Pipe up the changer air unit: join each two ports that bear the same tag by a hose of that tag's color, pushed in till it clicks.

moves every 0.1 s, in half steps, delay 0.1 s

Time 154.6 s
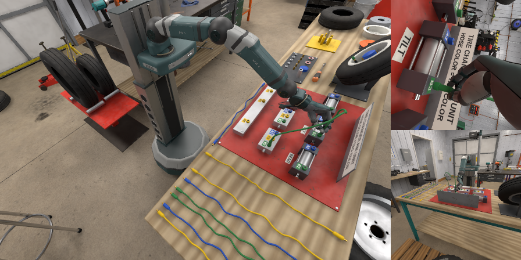C551 R624654367523560423597495524001t512537624i524556626m506549623e519576438

R499500502t503492499
Rt502495500i500503500m500504501
Rt500499500
Rm500499500
hold
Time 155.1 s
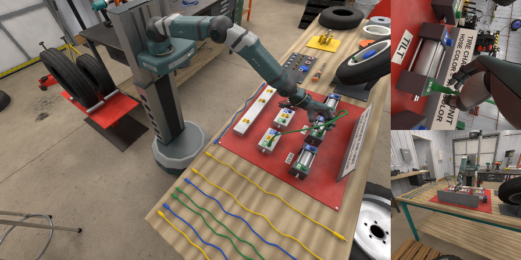C551 R624653368523560423597495525024t516527624i524566626m507566626e519575438

R499500502t500499500i500502500m500502499
R495492512
R490480523500498500500
R483462535500496500500t500499500
R475444539
R464424535
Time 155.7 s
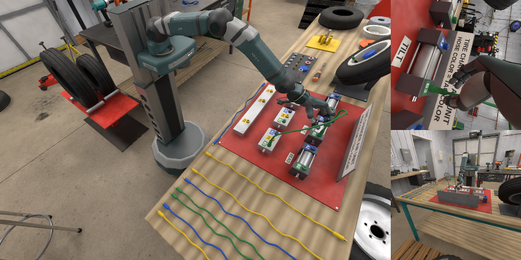C551 R622649372524559423596495526026t515526624i524568626m507567625e519567440

R455412528
R452406522
R449406519
R449404519
R449404519
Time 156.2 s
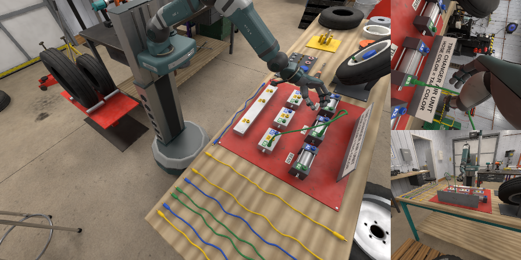C551 R611627380524559423596495526027t515526624i524568626m507568625e510541446

R449404519502502501500
R446406520
R437412515507506501500
R426420510513512498500
R414434502520518498500
